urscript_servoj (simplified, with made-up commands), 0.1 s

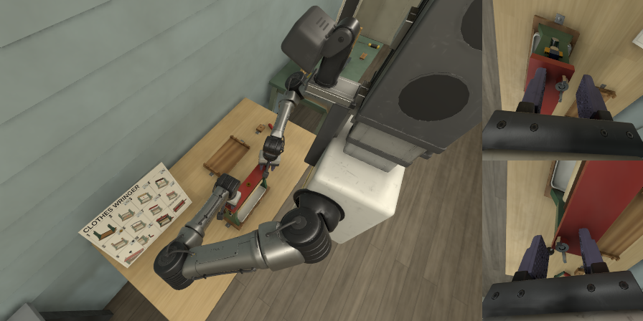R joints 60 39 -109 132 -134 80 -15, 269 -135 231, 1 -1 -100, 90 44 1, 44. L joints 57 38 -98 123 53 -81 3, 331 120 232, 0 -1 -100, 100 6 0, 44. Torso joints 666. Base. Camera 120 449 1203, 24 -48 -85, -86 -51 4
right: servoj([1.0549, 0.6892, -1.9062, 2.3036, -2.3363, 1.3992, -0.2679])
right: rq_move(136)
left: servoj([0.9966, 0.6636, -1.7061, 2.1423, 0.9168, -1.4204, 0.0465])
left: rq_move(136)
set_torso([0.666])
set_base([0.000, 0.000, 0.0000])

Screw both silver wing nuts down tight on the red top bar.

right: servoj([1.1638, 0.6534, -2.0272, 2.3001, -2.3113, 1.3250, -0.7071])
left: servoj([0.9037, 0.6676, -1.5972, 2.1361, 0.8940, -1.4828, 0.4972])
set_torso([0.667])
set_base([0.000, 0.000, 0.0001])
